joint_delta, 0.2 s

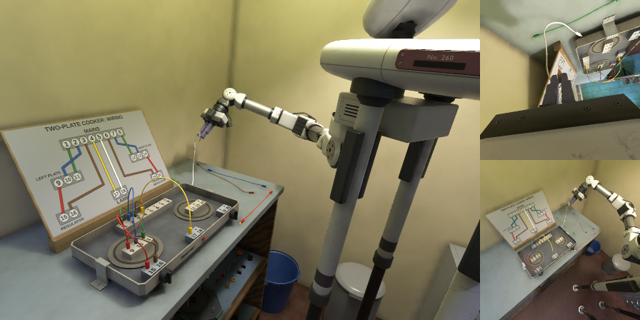R joints 31 85 -74 74 123 -83 -64, 803 209 211, -21 70 -69, -95 -31 -2, 7. Torso joints 673. Base. Camera -227 710 539, 77 -53 -35, -54 -84 9

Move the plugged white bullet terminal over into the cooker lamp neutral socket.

R498477485445492482430493 B500500500
